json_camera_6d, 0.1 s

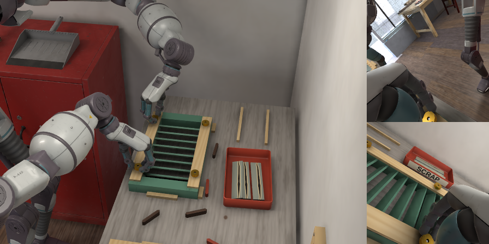R -148 136 1589, 1 78 63, 97 15 -19, 17, tips 17 38 153, 34 75 154, 9 76 155. L -104 -24 1788, 1 78 63, 63 -49 60, 17, tips 25 -38 153, 34 -76 155, 8 -74 154. Base. Camera 1167, -1 -78 -63
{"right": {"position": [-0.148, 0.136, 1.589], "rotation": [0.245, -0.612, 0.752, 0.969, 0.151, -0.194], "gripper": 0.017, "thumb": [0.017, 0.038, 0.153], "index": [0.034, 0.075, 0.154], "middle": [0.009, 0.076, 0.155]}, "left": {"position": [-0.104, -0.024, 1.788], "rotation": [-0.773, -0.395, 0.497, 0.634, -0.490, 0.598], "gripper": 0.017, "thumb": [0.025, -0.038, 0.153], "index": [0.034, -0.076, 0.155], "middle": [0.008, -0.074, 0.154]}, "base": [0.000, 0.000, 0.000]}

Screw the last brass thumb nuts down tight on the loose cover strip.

{"right": {"position": [-0.148, 0.136, 1.588], "rotation": [0.249, -0.611, 0.752, 0.968, 0.154, -0.195], "gripper": 0.017, "thumb": [0.017, 0.038, 0.152], "index": [0.034, 0.075, 0.154], "middle": [0.009, 0.076, 0.154]}, "left": {"position": [-0.104, -0.026, 1.787], "rotation": [-0.772, -0.396, 0.497, 0.636, -0.490, 0.596], "gripper": 0.018, "thumb": [0.025, -0.037, 0.153], "index": [0.034, -0.076, 0.154], "middle": [0.009, -0.075, 0.154]}, "base": [0.000, 0.000, 0.000]}
